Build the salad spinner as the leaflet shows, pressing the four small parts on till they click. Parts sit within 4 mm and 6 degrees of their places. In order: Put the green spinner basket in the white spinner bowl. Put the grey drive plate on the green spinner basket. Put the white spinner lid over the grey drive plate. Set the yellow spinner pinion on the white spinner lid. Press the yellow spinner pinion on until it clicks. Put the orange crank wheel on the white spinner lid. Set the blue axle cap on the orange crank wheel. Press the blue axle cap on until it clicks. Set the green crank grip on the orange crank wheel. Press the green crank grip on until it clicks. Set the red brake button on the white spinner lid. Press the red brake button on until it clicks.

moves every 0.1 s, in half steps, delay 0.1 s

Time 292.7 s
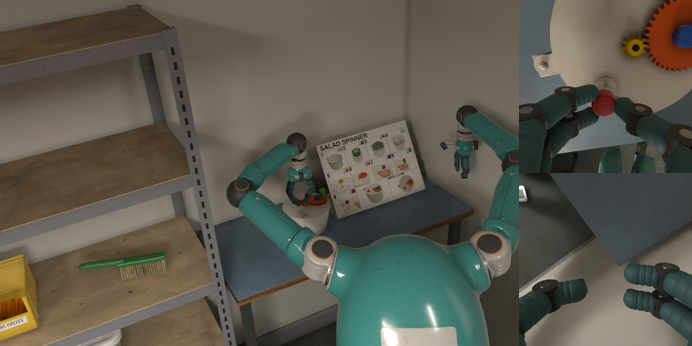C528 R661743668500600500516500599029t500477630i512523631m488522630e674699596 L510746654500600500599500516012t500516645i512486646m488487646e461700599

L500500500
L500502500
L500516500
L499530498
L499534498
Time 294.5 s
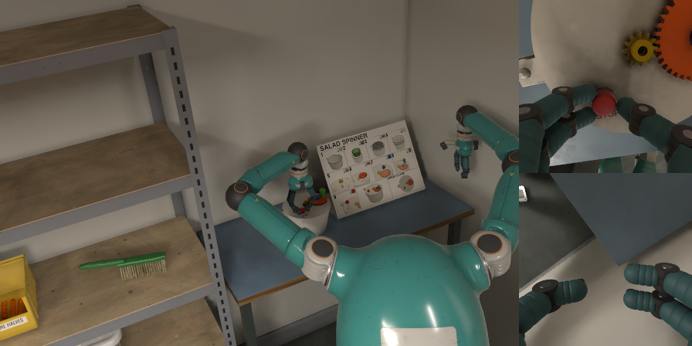C528 R662743668500600500516500599029t500477630i512523631m488522630e674699596 L510755653500600500599500516020t500519645i512482646m488483646e460703599

hold
L497492499
L493476499
L483474498
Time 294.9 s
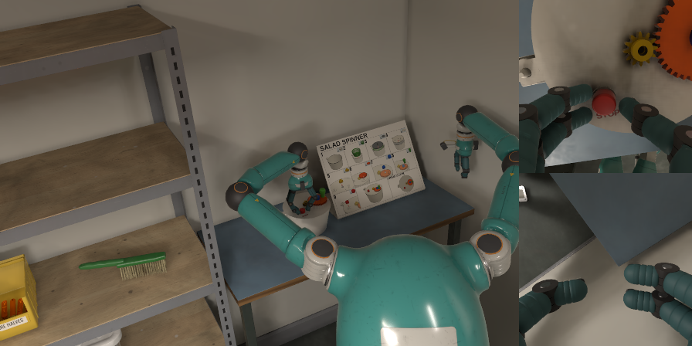C528 R662743668500600500516500599029t500477630i512523631m488522630e674699596 L509753653500600500599500516023t500521645i512480647m488481647e460703598

L470488496
L469506494
L484518495
L497522499e498498497
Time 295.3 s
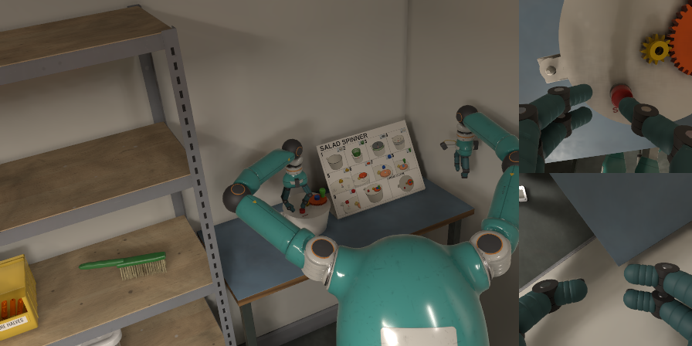C528 R661743668500600500516500599029t500477630i512523631m488522630e674699596 L504752653501600500599499516023t500521645i512480647m488480647e457703595

L500528500
L498530501t500502501
L496528500t500504502
Lt500505503
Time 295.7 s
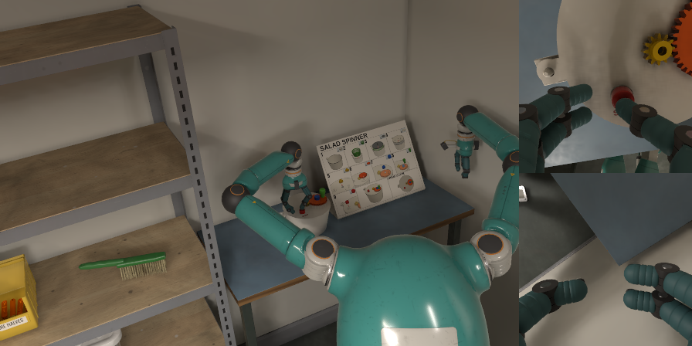C528 R662743668500600500516500599029t500477630i512523631m488522630e674699596 L505753653502600501599498516020t500517643i512480647m488480647e457703595

Lt500506504
Lt500507504
Rt500491500i500508500m500509500 L495516498t500508505
Rt500487505i500517509m500517510 L493500499t500509505
Rt500485510i500512508m500513509 L496478500t500518503i500491500m500491500
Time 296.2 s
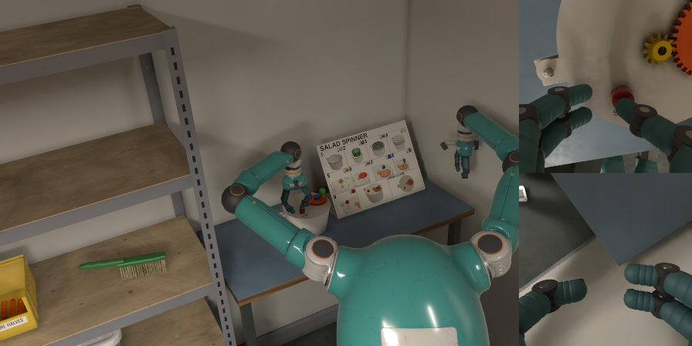C528 R662743668500600500516500599037t500472630i512526631m488526631e674699596 L504752653502600501599498516022t500519645i512480647m488480647e457703595

Rt500489510i500511508m500510508 L500454500t500528501i500483500m500483500
Ri500505504m500505504 L502430499t500525498i500476500m500476500
L500416500t500522498i500473500m500473500
L501420502t500516499i500476500m500476500
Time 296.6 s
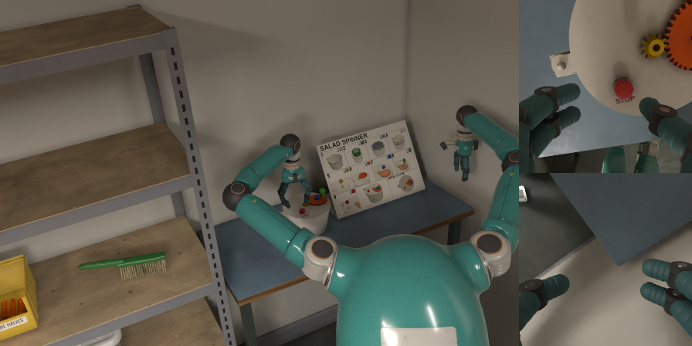C528 R662743668500600500516500599064t500459641i512540641m488540641e674699596 L504741652501600500599499516068t500547647i512462647m488462647e459699596

L501438502t500510499
L500464500
L500484500
hold
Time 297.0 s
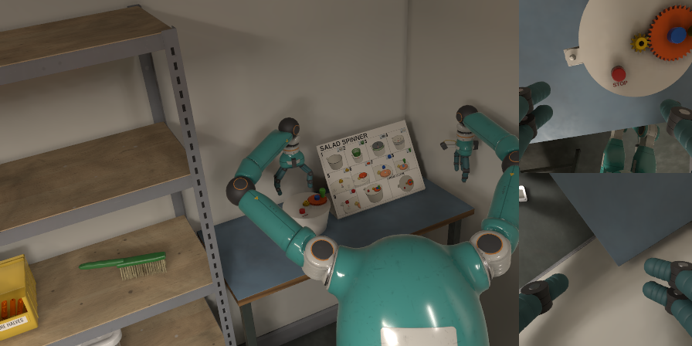C528 R662743668500600500516500599065t500459641i512541642m488541642e674699596 L504730652500600500599500516100t500559645i512443647m488443647e461697597

hold
hold
hold
hold
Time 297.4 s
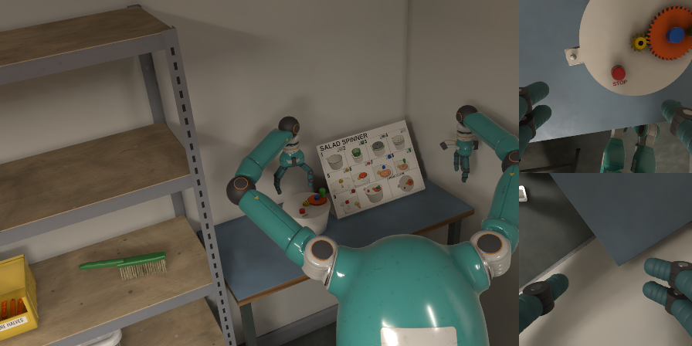C528 R662743668500600500516500599065t500459641i512541642m488541642e674699596 L504730653500600500599500516100t500559645i512442647m488442647e462697597

hold
R498500501
hold
hold
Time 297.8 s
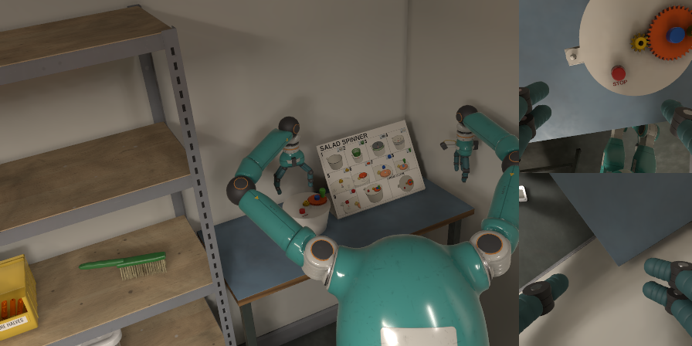C528 R661743668500600500516500599065t500459641i512541642m488541642e674699596 L504730653500600500599500516100t500559645i512442647m488442647e462697597

hold
hold
hold
hold
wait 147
done
